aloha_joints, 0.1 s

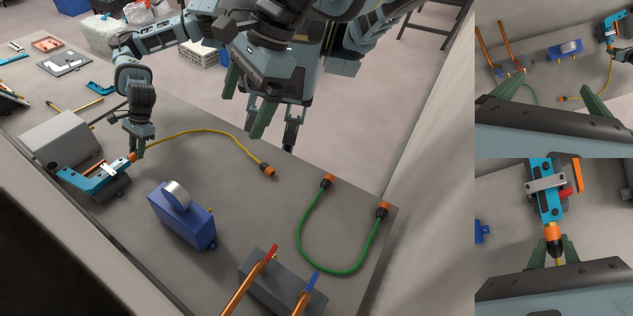R joints 93 60 -75 113 -128 79 69, 540 -327 68, 43 -12 -89, -26 -97 0, 31. L joints 163 14 -125 61 140 -77 172, 610 99 428, 26 -24 -93, -68 -73 0, 110. Torso joints 403. Base. Camera 940 238 718, -59 -27 -76, -39 92 -3
[2.849, 0.245, -2.174, 1.064, 2.449, -1.338, 3.010, 1.00, 1.621, 1.053, -1.310, 1.981, -2.229, 1.378, 1.210, 0.28, 0.403, 0.000, 0.000, 0.000]

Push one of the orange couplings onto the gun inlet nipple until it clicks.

[2.848, 0.245, -2.175, 1.063, 2.449, -1.338, 3.009, 1.00, 1.608, 1.065, -1.306, 2.011, -2.274, 1.365, 1.239, 0.00, 0.403, 0.001, 0.000, 0.001]
